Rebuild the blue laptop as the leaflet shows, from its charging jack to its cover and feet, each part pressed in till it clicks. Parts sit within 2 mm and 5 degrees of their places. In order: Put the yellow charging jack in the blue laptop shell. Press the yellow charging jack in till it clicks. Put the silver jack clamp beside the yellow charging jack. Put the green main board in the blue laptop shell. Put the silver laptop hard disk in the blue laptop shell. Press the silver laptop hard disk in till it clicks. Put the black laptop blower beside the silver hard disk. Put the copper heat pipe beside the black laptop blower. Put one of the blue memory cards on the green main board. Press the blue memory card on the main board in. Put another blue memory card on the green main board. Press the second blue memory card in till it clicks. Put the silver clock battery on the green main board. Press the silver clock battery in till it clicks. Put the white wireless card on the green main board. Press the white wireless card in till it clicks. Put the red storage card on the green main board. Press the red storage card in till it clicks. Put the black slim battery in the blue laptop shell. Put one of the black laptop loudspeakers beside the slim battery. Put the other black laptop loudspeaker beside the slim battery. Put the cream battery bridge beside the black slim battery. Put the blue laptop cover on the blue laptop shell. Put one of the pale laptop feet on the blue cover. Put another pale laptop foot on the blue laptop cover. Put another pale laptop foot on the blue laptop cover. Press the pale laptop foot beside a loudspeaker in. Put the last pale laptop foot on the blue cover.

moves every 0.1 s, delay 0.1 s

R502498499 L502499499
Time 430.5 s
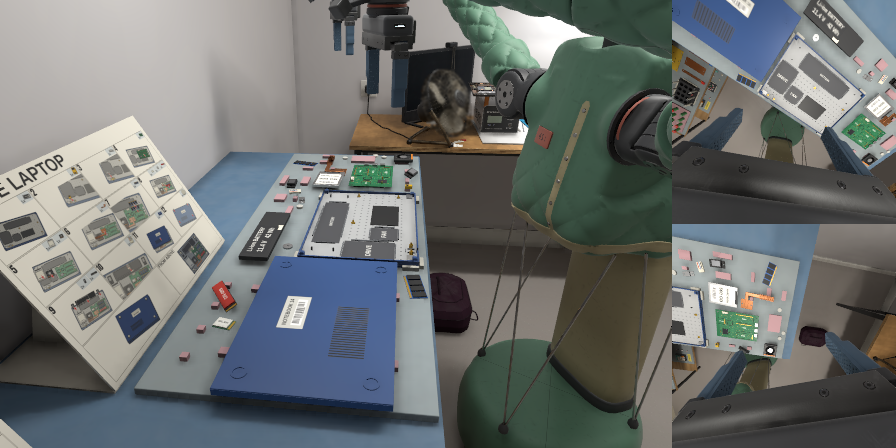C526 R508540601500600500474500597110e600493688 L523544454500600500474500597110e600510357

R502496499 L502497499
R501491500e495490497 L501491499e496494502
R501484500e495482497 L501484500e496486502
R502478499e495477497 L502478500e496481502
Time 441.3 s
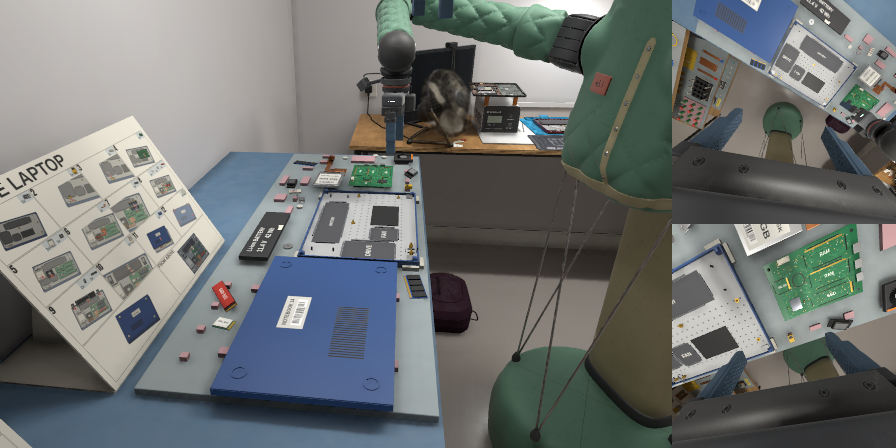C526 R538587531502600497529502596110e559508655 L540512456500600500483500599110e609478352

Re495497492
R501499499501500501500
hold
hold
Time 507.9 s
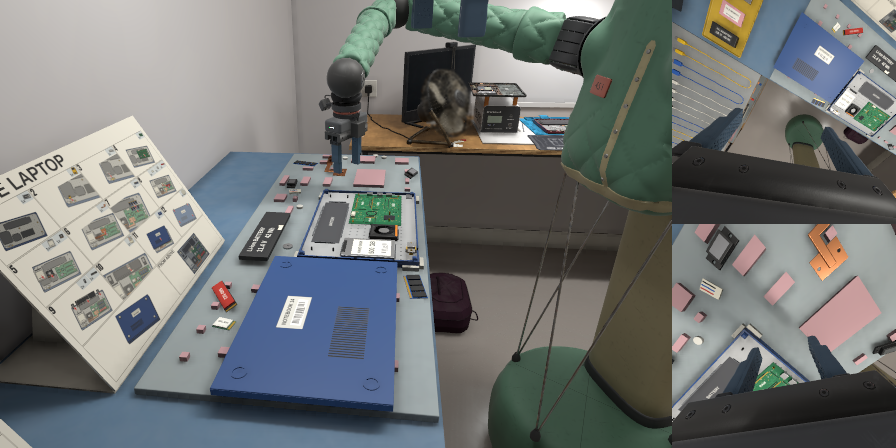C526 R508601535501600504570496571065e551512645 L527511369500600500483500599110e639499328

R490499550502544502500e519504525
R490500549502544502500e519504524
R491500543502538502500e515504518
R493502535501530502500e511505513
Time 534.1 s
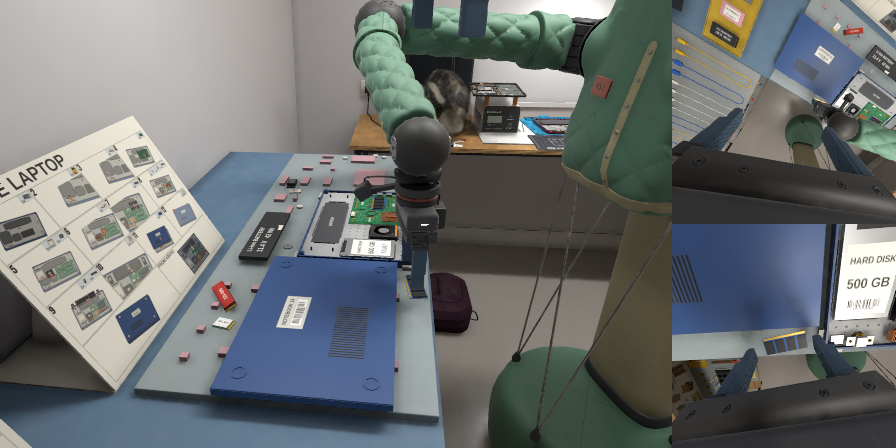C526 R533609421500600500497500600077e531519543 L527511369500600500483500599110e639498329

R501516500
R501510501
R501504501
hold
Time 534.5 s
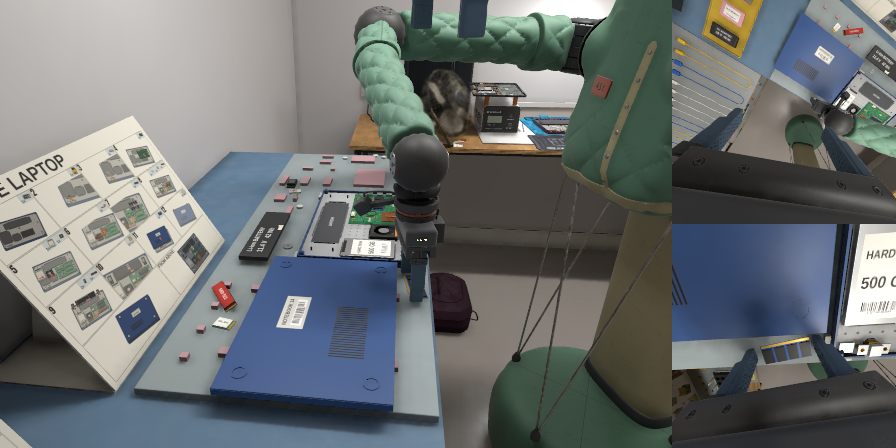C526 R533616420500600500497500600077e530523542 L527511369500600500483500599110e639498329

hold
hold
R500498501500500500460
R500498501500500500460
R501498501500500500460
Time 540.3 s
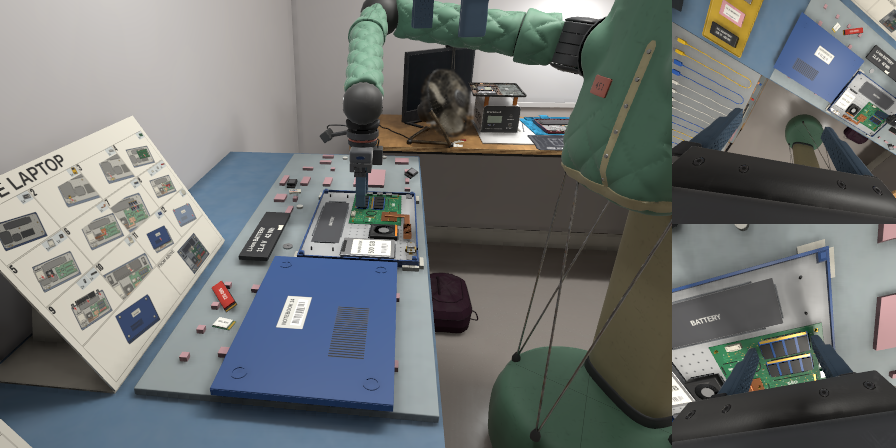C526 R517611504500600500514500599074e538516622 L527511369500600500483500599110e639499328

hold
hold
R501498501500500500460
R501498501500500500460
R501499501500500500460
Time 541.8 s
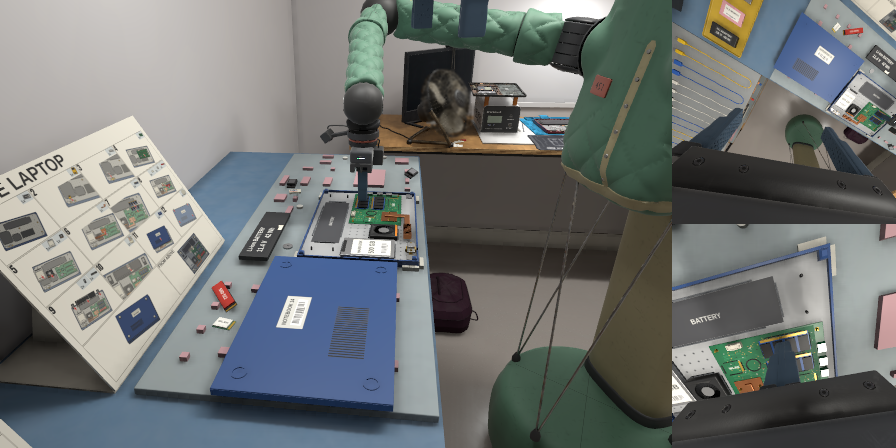C526 R517611504500600500514500599000e538516623 L527511369500600500483500599110e639499328

R501502501
hold
hold
R501502502
R501505502
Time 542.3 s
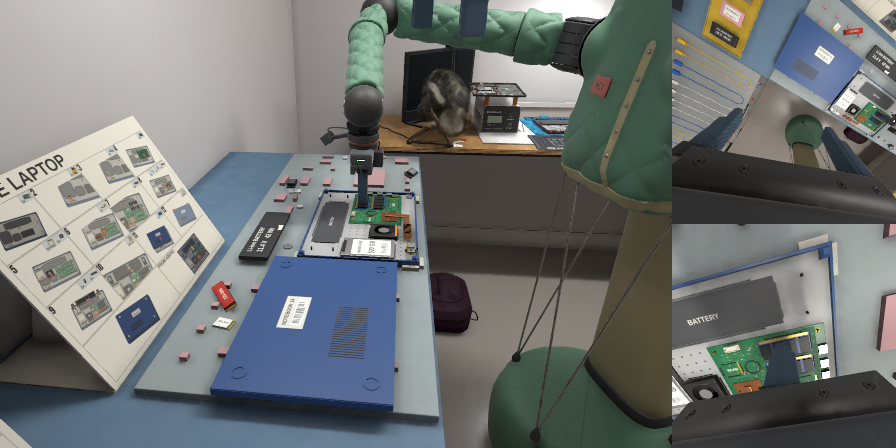C526 R517612504500600500514500599000e538516622 L527511369500600500483500599110e639499328

R501506501
R500506501
R500504501
R501502501
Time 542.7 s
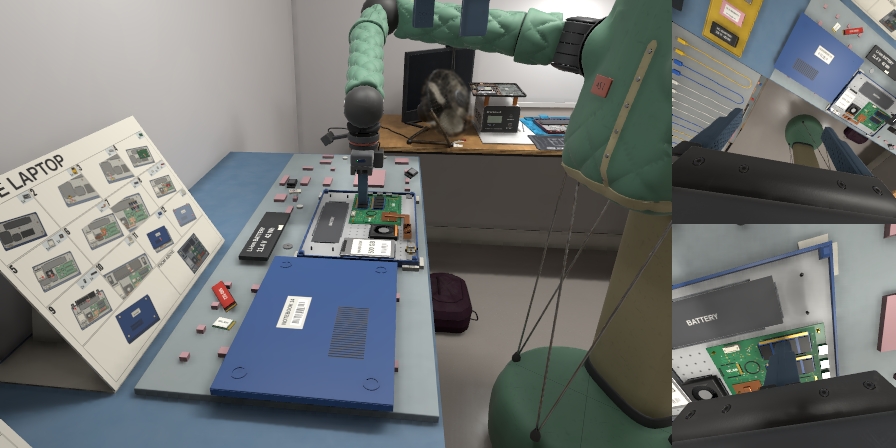C526 R517612504500600500514500599000e538516622 L527511369500600500483500599110e639499329

R501500501
R501499501
R501498501
R501498501500500501500
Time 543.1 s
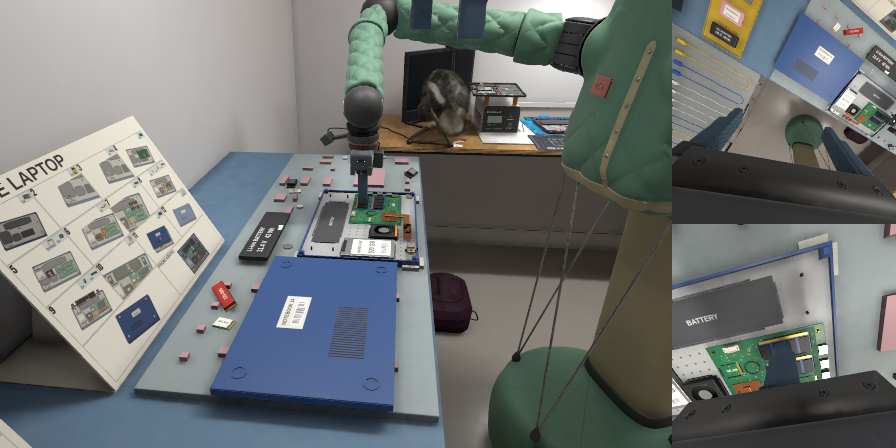C526 R517612504501600500514500599000e538516622 L527511369500600500483500599110e639499329

hold
hold
R500489501500500500530
R499480500
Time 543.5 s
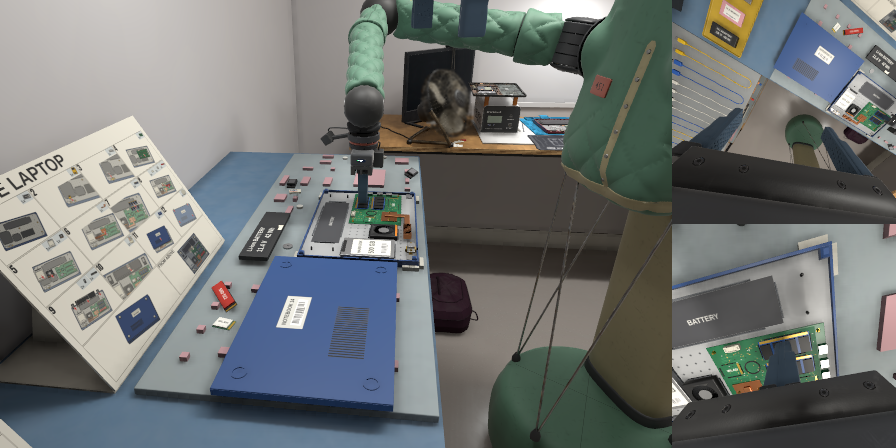C526 R517612504500600500514500599000e538516622 L527511369500600500483500599110e639499328

R494478494500499500500
R488482486500497500500e493494481
R479490476500496500500e488499469
R471496468500495500500e485505462
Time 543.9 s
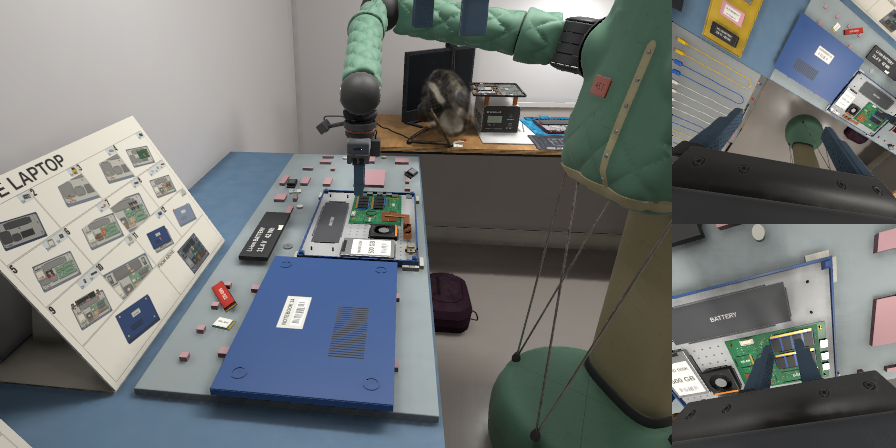C526 R514604500500600500512500599030e538512619 L527511369500600500483500599110e640499328

R467499464500494500500e484509457
R466499464500493500500e485510455
R467499464500493501500e486512453
R467498463499494501500e488512453
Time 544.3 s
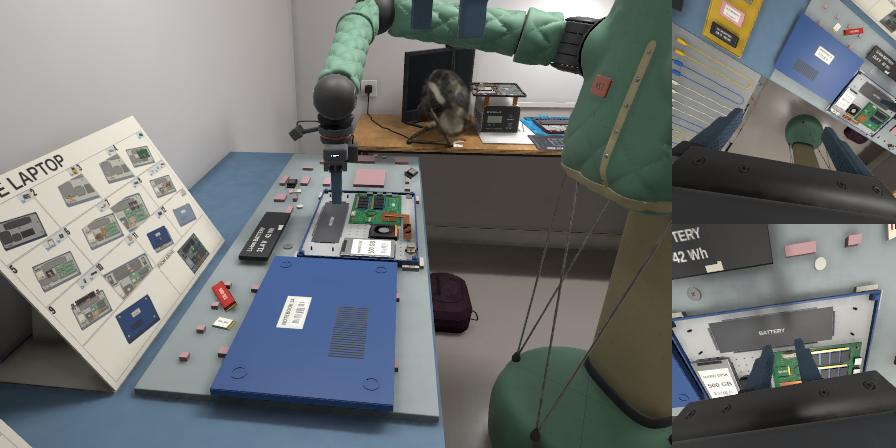C526 R500604485501600501503499600030e532514603 L527511369500600500483500599110e639499328

R467498463499494501500
R467498464500494501500
R470500468500494501500
R475502473499495501500e495514458
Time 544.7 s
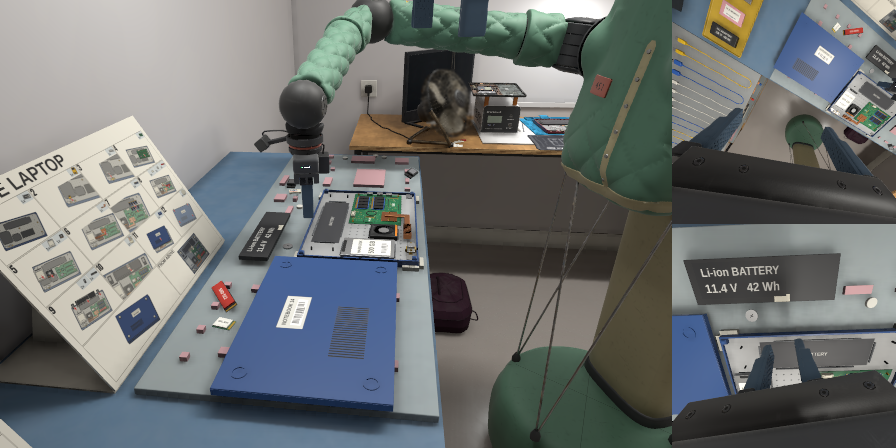C526 R485603468501600501493499600030e528517584 L527511369500600500483500599110e639498328

R483507483499497501500
R491511491500498501500
R496512497
R499508499
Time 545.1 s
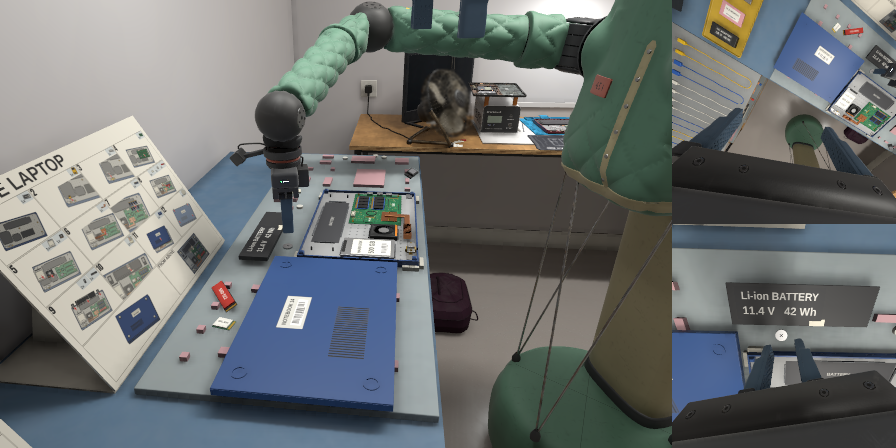C526 R477607459500600500488500599030e527521573 L527511369500600500483500599110e639498329

R500504501
R501501501
hold
hold
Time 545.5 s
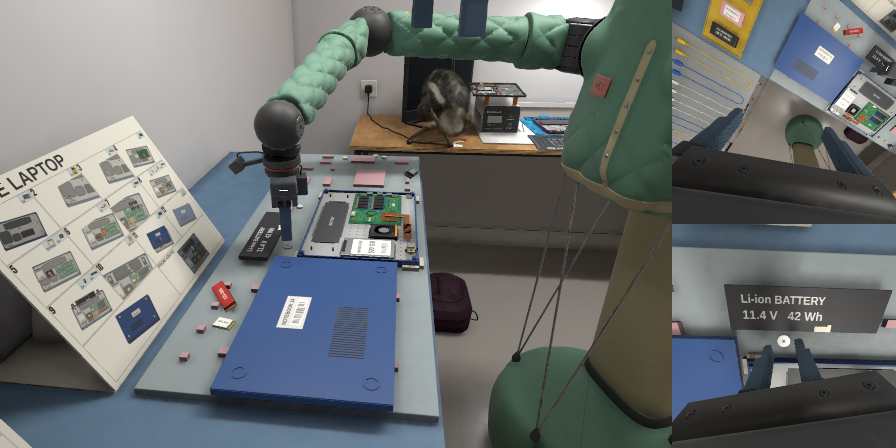C526 R477610458500600500487500599030e527523572 L527511369500600500483500599110e639498328

hold
R502506501
R502514501
R502515501
R501509501
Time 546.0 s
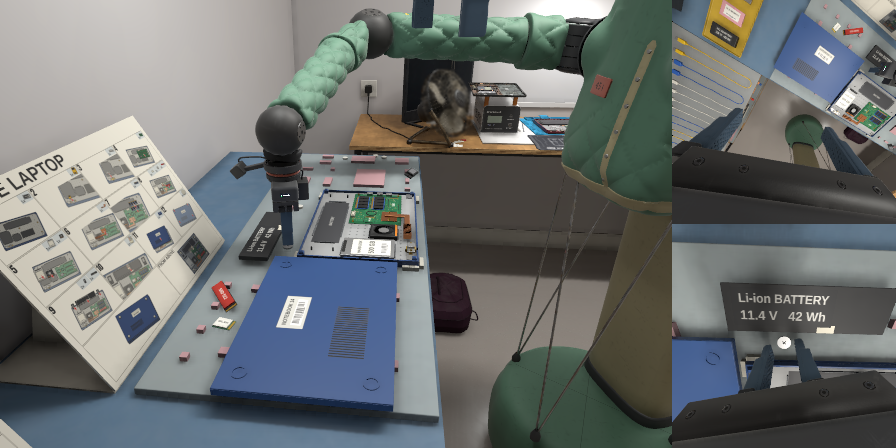C526 R477613458500600500487500599030e527525571 L527511369500600500483500599110e639498328

R501503501
R501500501
hold
hold
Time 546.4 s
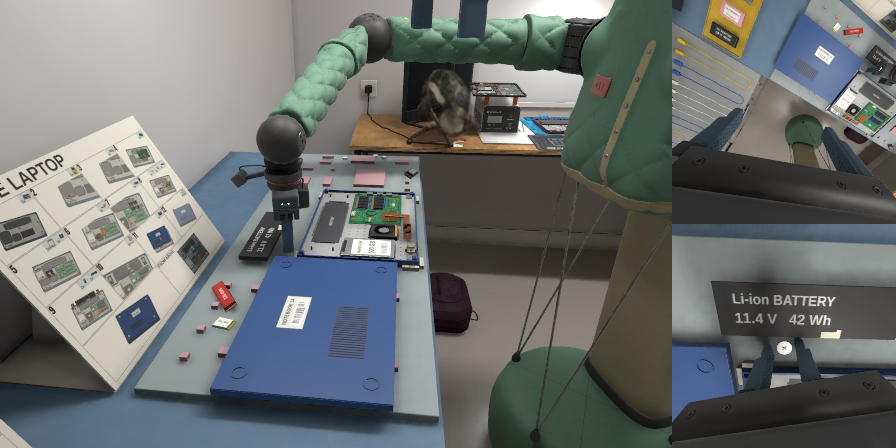C526 R477616458500600500488500599030e527527571 L527511369500600500483500599110e639498328

R500498501500500500470
hold
hold
hold
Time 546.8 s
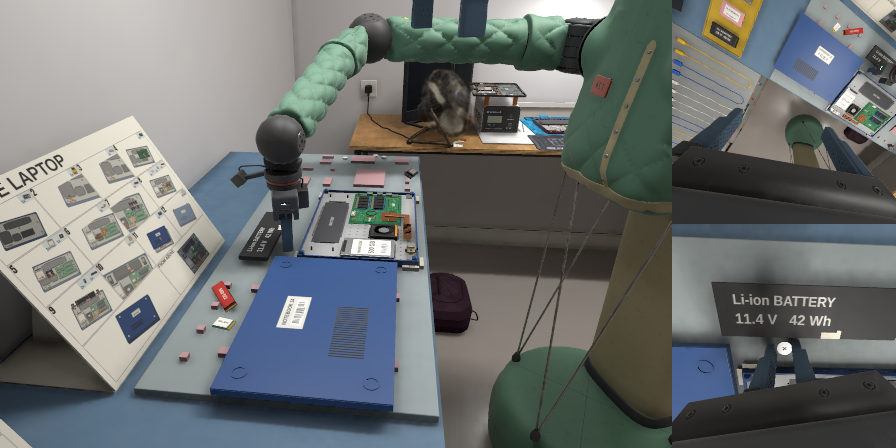C526 R477616458500600501487499599022e527527571 L527511369500600500483500599110e639498328

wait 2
R501488501e500500492
R502478502499499500500e500493494
R506471505499495500500
R513472509500491500500
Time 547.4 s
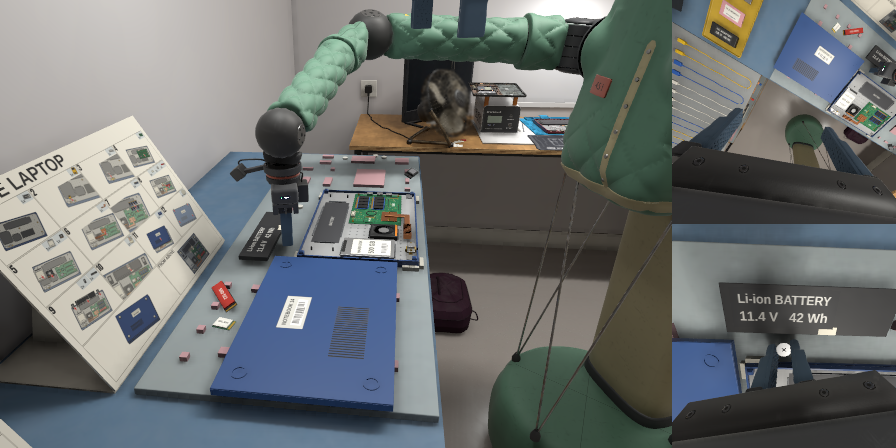C526 R477612458500600500487500599019e527524572 L527511369500600500483500599110e639498328

R522479515500483500500
R530490521500476500500e501498519
R536497526500470499500e502500524
R541498528500466499500e503501527
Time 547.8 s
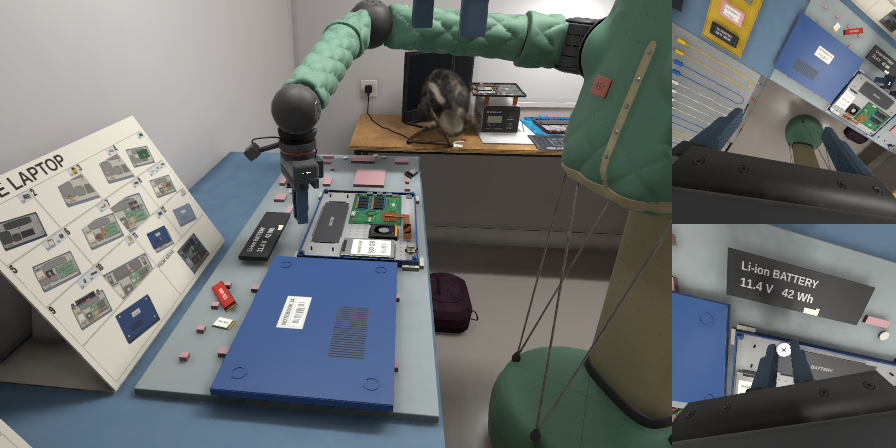C526 R486604464499600500463500593019e528519581 L527511369500600500483500599110e639498329

R543499529500465500500e504503529
R543498530501464500500e505504530
R542499529501465499500e505504526
R541500528501466499500e506502526
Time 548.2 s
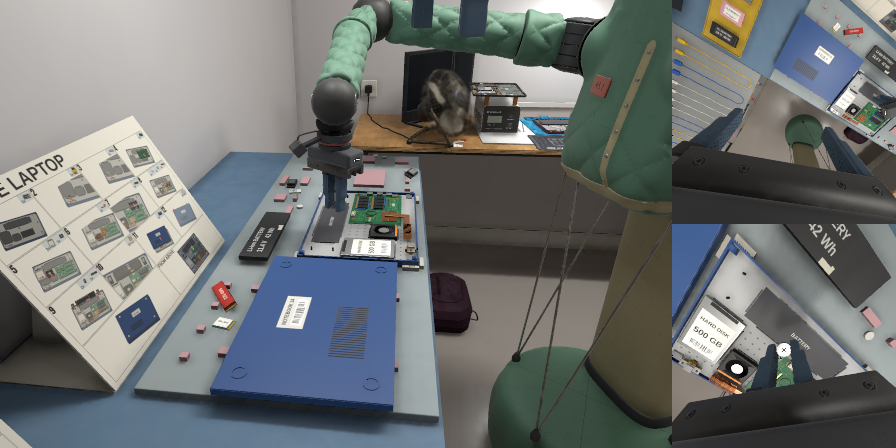C526 R503603477499600500422499562019e530517597 L527511369500600500483500599110e639498328

R536500525500471500500e506502523
R528501520500477500500
R519506513500484499500
R511512508501491499500
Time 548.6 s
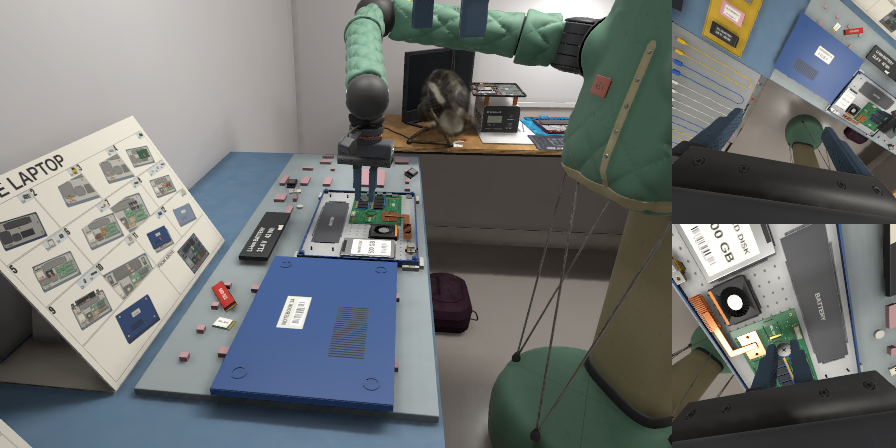C526 R518604487499600500403499522019e533517609 L527511369500600500483500599110e639499328

R505512504500496500500
R503509502
R502504502500500500500
R501501501
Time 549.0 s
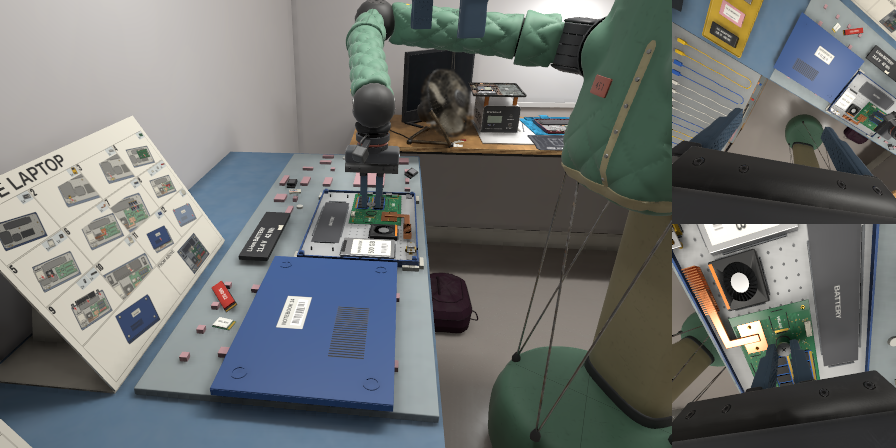C526 R521609489500600500401500514019e534520611 L527511369500600500483500599110e639499328

hold
hold
hold
R501502501
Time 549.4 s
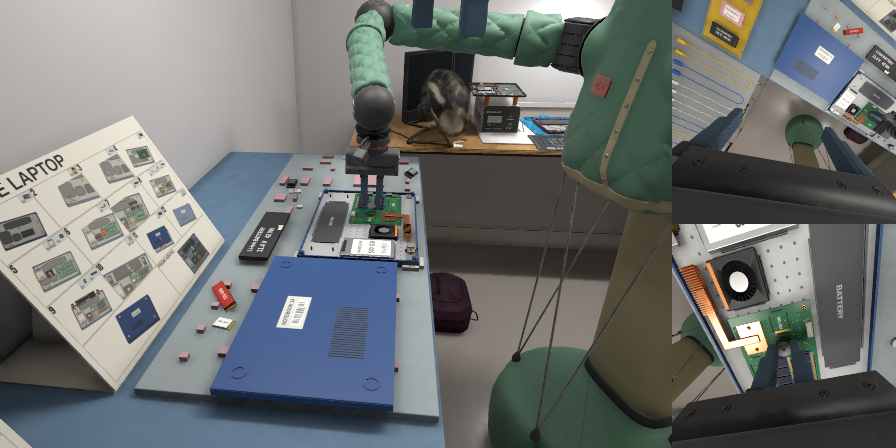C526 R521610489500600500401500514019e533520611 L527511369500600500483500599110e639498328

R502505501
R502506501
R501505501
hold
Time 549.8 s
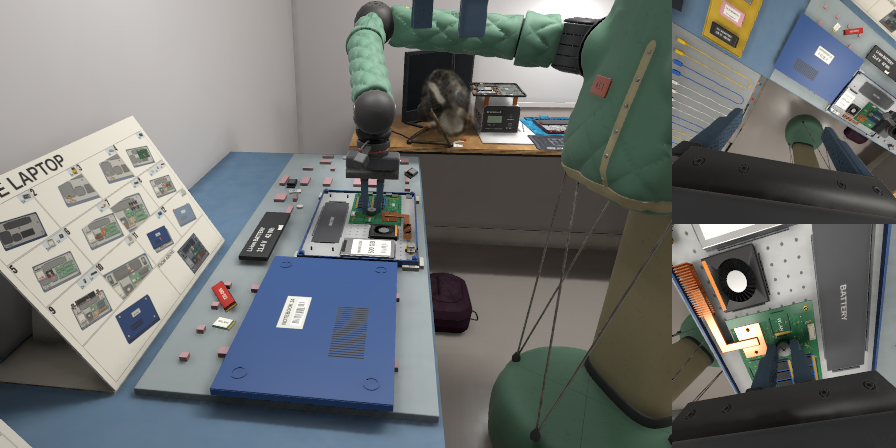C526 R521612489500600500401500514019e533521611 L527511369500600500483500599110e639498329

R501500501
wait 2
R501499501500500500510
R501499501500500500505
hold
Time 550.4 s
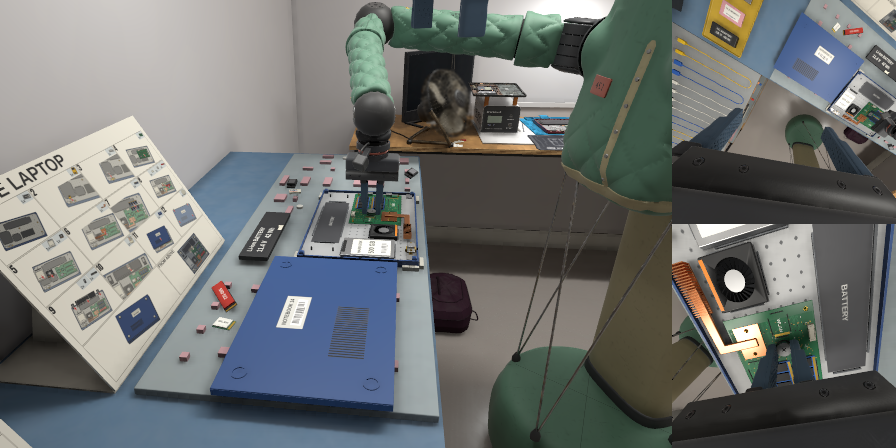C526 R521613489500600500401500514019e533522610 L527511369500600500483500599110e639499328

hold
hold
R501495501
R501492501
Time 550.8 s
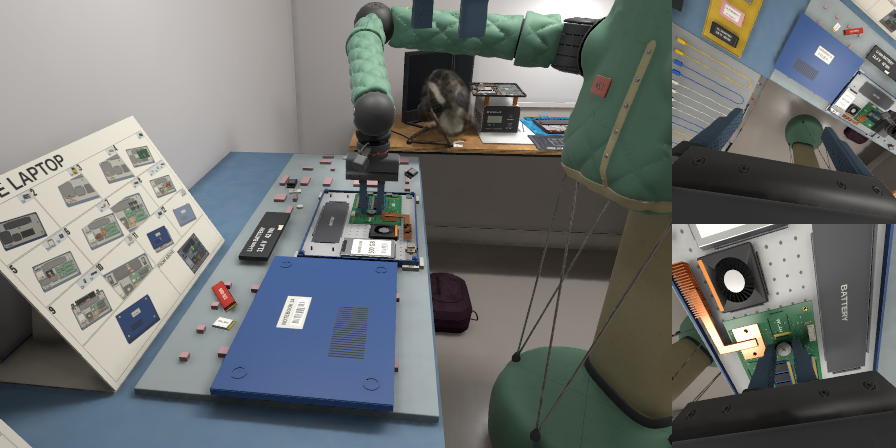C526 R521613489500600500401500514024e533522610 L527511369500600500483500599110e639499328

Re499499497
R501497501
hold
hold
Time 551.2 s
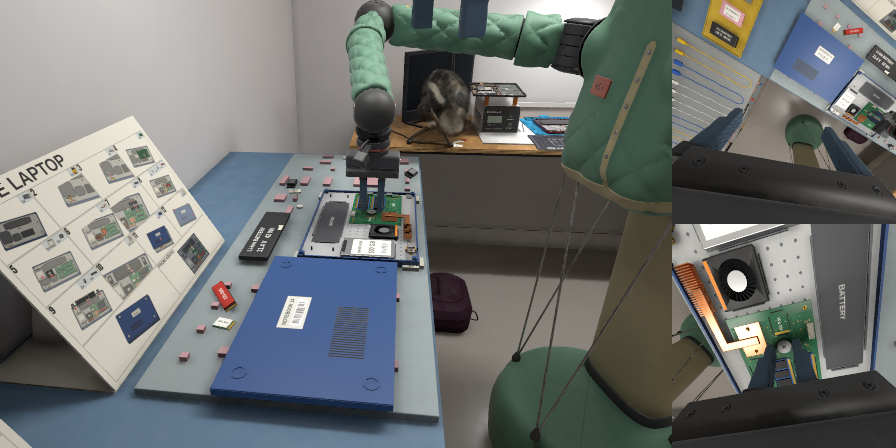C526 R521611489500600500401500514024e533520611 L527511369500600500483500599110e639499329

R501499501500500500477
hold
hold
hold
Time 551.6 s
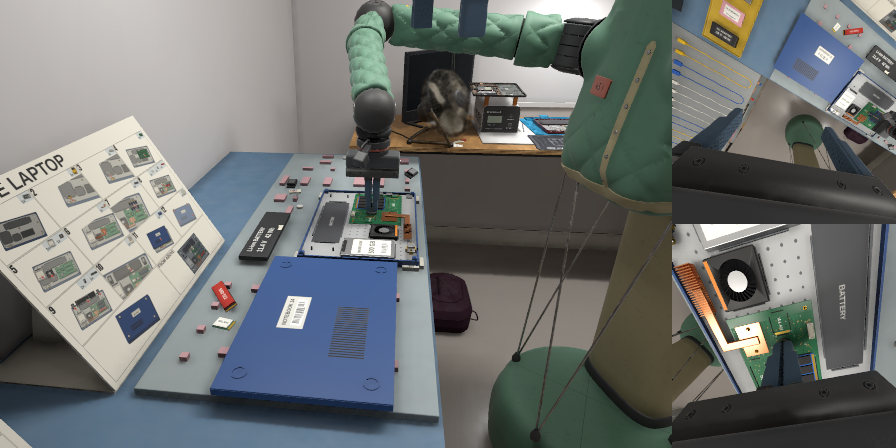C526 R521611489500600500401500514000e533520610 L527511369500600500483500599110e639499329

hold
R500500501
R500501501
R501501501
R501501501
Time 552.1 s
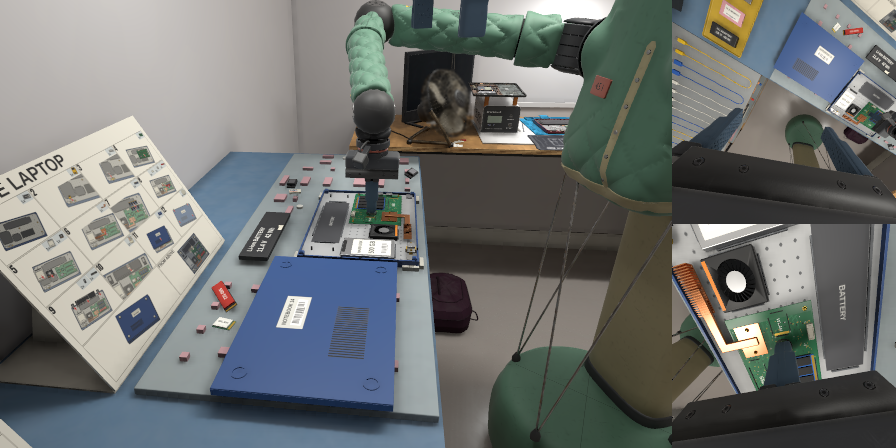C526 R521612489500600500401500514000e533521610 L527511369500600500483500599110e639499329

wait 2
R501502501
R501505501
R501507501
R501508501
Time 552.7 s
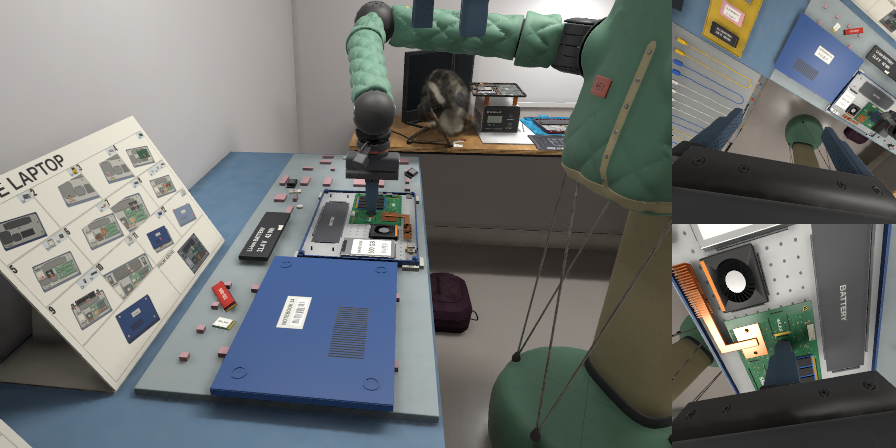C526 R521612489500600500401500514000e533521610 L527511369500600500483500599110e639499329

R501505501
R501502501
R501500501
R501499501
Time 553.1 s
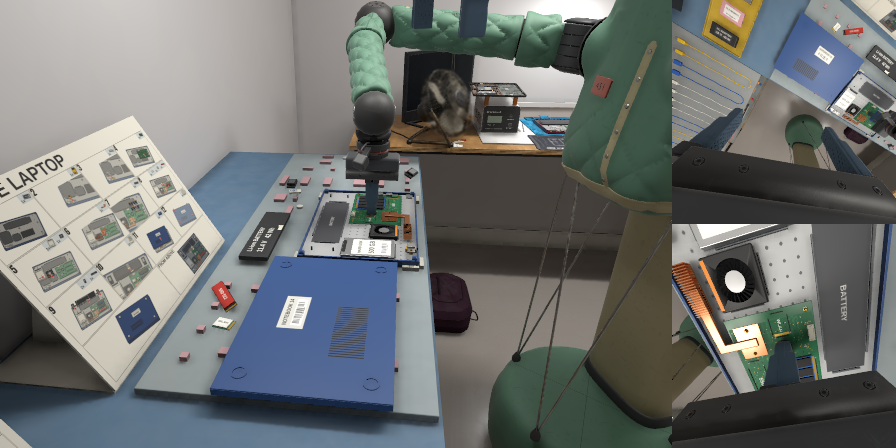C526 R521612489500600500401500514000e533522610 L527511369500600500483500599110e639499329

R501498501
hold
hold
hold
R501488502 L495506505500492500460
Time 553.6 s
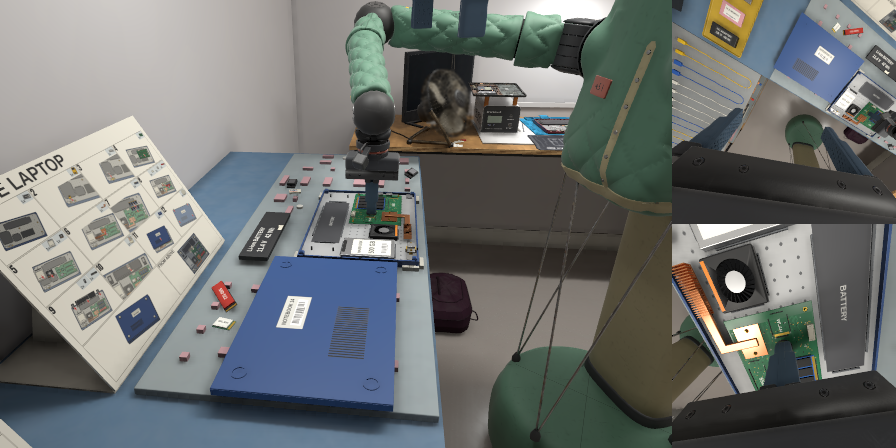C526 R521612489500600500401500514000e533522610 L527511369500600500483500599110e639499329

R500478503e501490501 L486515508500483500460
R496472510e504486507 L477525512500474500460
R492472519 L471531514500467501460
R486479532 L468536516499464501462e469503513
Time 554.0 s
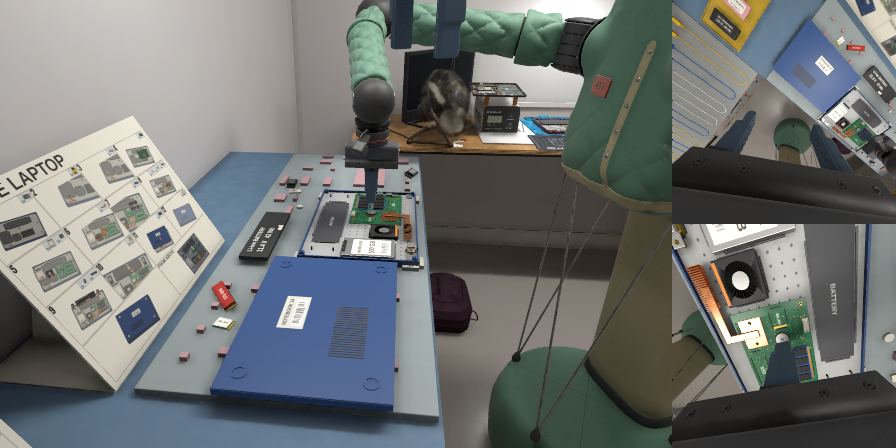C526 R520605491500600500401500514000e535517613 L521518372500600500461500592070e635499330

R482487541 L468535516500463500500e468502514
R480491547 L468536517500462500500e467505515
R479491548 L468536516500462501500e466508516
R478491548 L468537515500462501500e465508518
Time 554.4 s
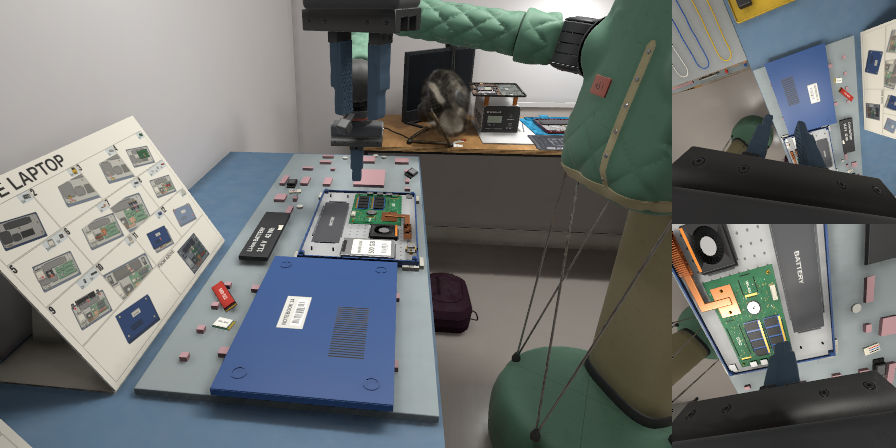C526 R512598507500600500401500514000e541514627 L506534378501600500418501557032e624500335

R479491547 L467537514500462501500e464508520
R479492548 L467538515500462501500
R479492547 L467535516500462501500
R479492546e514503521 L468536515499462501500
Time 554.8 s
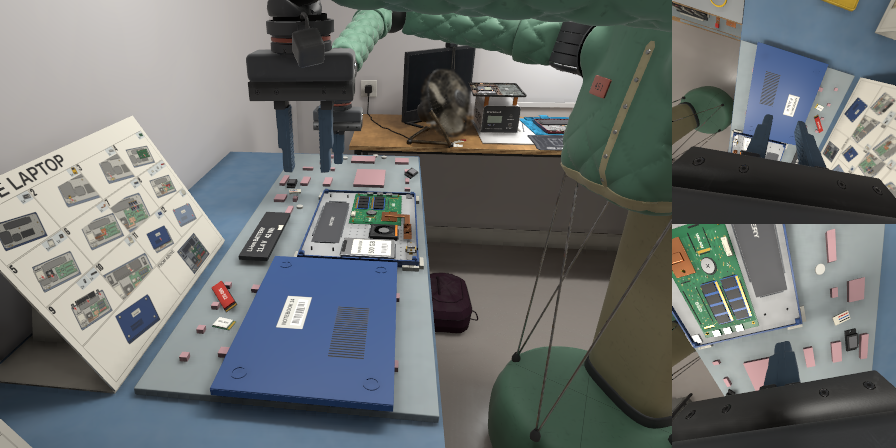C526 R502595527500600500401500514000e549515643 L491551384501600500400501502032e611503341

R481492544e513501518 L468536515499463501500
R484493538e511503515 L468535515500463501500
R487494531e508504511 L468537515500462501500
R491495521 L468538515500463501500
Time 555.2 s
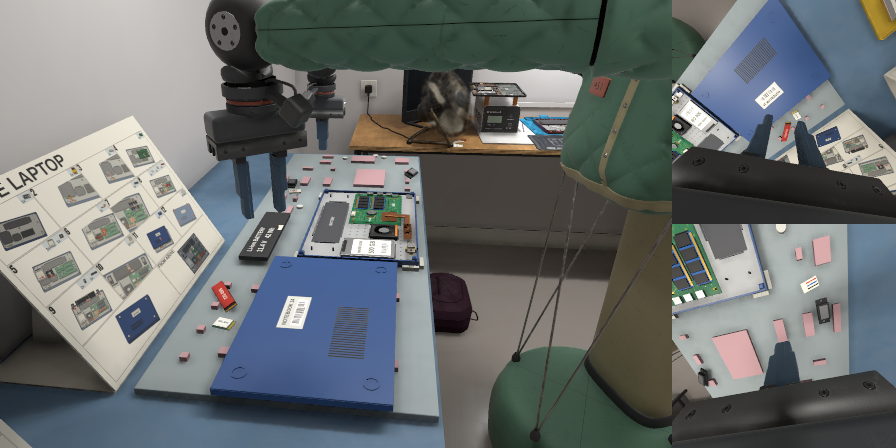C526 R493592546500600500401500514000e557515654 L477568390501600500415500447032e598507350

R495497512 L470539513500465501500
R499498505 L476542510500471501500
L482545508500478501500e472524526
L488544505500485501500
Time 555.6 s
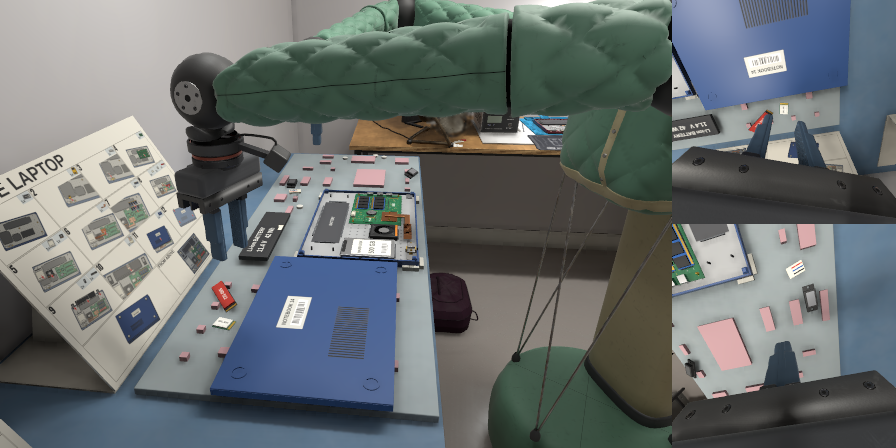C526 R489591553500600500401500514000e559516657 L463586396500600500452500412032e585515360

L493539503500491501500
L498532501500496500500
L500524501500498500500
L501515500
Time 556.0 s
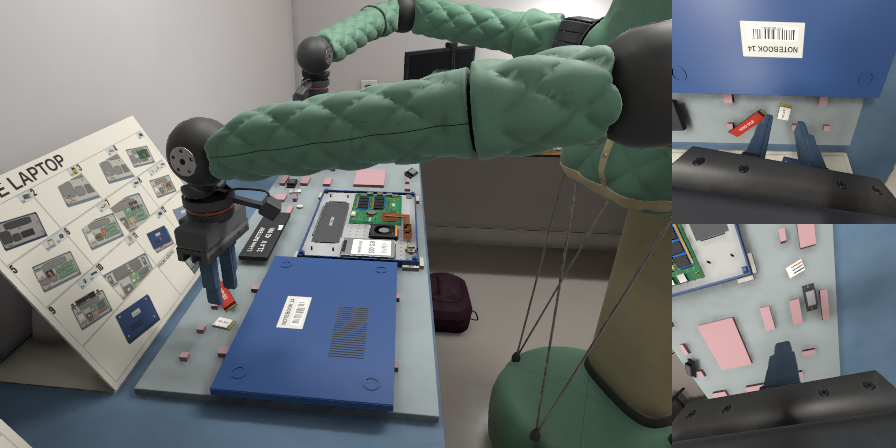C526 R490591553500600500401500514000e560516657 L459604397501600500467500406032e580523364

L501509499500500501500
L501504499
hold
hold
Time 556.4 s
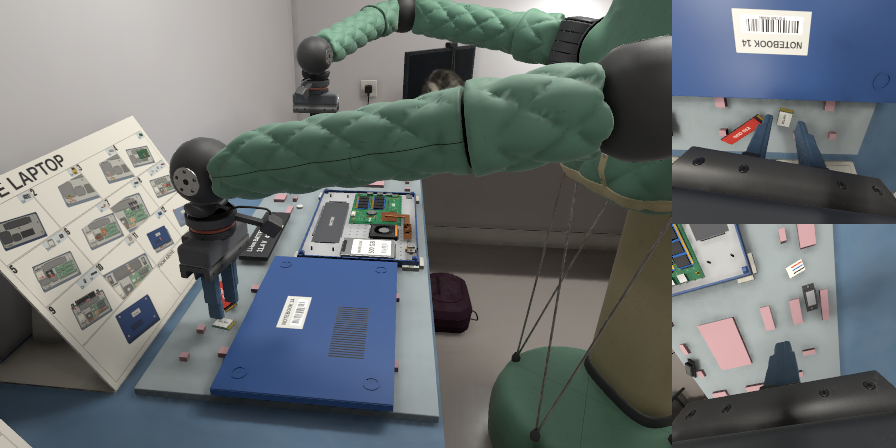C526 R490591553500600500401500514000e560516657 L459610398500600500468500405032e579525364

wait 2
R501499499 L501499499
R501498498 L501499498
R501498498 L502499498
hold
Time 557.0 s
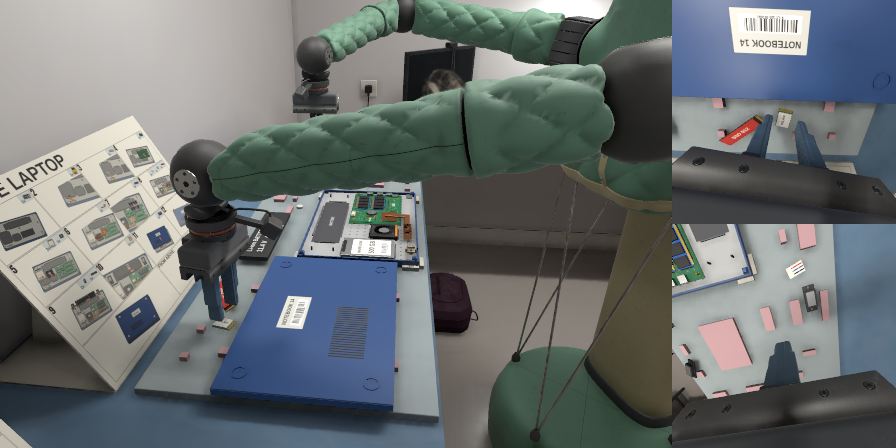C526 R490591552500600500401500514000e559516657 L459610397500600500468500405032e579525364

hold
L501498499
L501499499
L501505500
L501512500
L501514500
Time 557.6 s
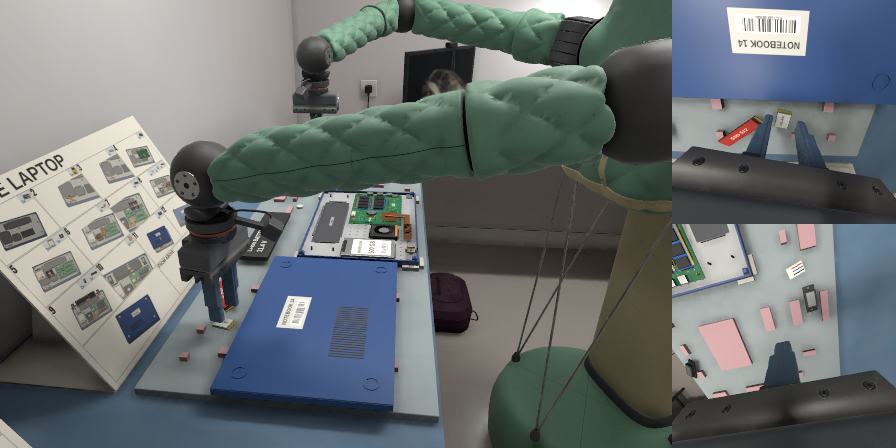C526 R490591552500600500401500514000e559516657 L459611397500600500468500405032e579526364

L501510499
L501504499
L502500500
hold
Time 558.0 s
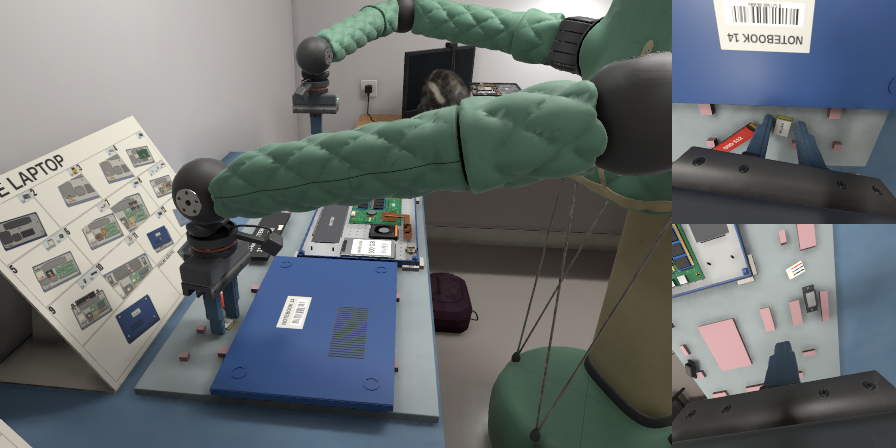C526 R489591552500600500401500514000e559516657 L458616397500600500468500405032e579529365

hold
L501499499500500500468
hold
hold
